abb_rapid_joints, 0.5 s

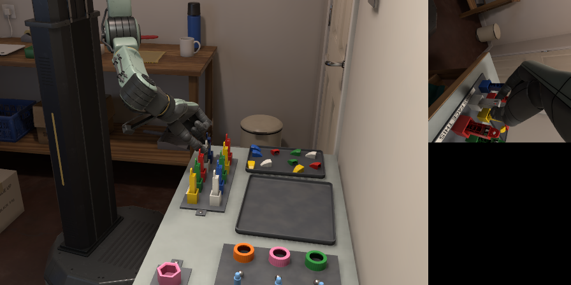R joints 54 14 72 49 -106 -163, 462 -238 80, 63 11 -77, -18 98 0, 5, tips 19 39 149, 21 74 150, 8 52 89, -13 48 80. Torso joints 784. Base. Camera 864 -1290 617, -30 85 -42, 94 34 1
MoveAbsJ [54.4,13.8,71.6,48.6,-105.9,-163.3], vmax, fine, tool0;
g_MoveTo 4.6;
Set_thumb [19.4,39.2,148.7];
Set_index [20.9,73.8,150.3];
Set_middle [8.2,52.0,89.0];
Set_ring [-13.4,48.3,79.7];
Set_torso [784.3];
Set_base [0.0,0.0,0.0];

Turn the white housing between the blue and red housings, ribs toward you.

MoveAbsJ [54.4,13.5,73.2,48.9,-106.7,-162.3], vmax, fine, tool0;
g_MoveTo 0.0;
Set_thumb [21.3,56.7,142.7];
Set_index [24.1,56.4,144.3];
Set_middle [8.2,52.0,85.1];
Set_ring [-13.4,48.3,75.7];
